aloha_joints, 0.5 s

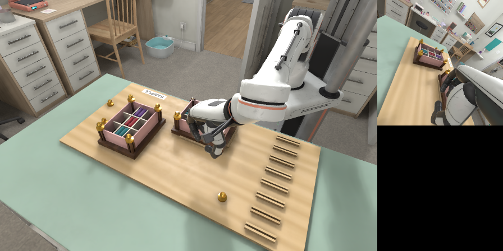R joints -41 53 41 -81 130 68, 654 341 115, 0 -2 -100, 22 -97 2, 15, tips 24 41 155, 25 92 156, 9 62 105, -14 57 94, -30 55 85. Torso joints 393. Camera 853 741 632, -25 -67 -70, -94 35 1
[-0.712, 0.921, 0.723, -1.410, 2.270, 1.185, 0.11, 0.024, 0.041, 0.155, 0.025, 0.092, 0.156, 0.009, 0.062, 0.105, -0.014, 0.057, 0.094, -0.030, 0.055, 0.085, 0.393]

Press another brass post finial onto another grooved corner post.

[-0.828, 1.033, 0.613, -1.336, 2.095, 1.150, 0.11, 0.024, 0.041, 0.155, 0.025, 0.092, 0.156, 0.008, 0.062, 0.105, -0.014, 0.057, 0.093, -0.030, 0.055, 0.085, 0.393]
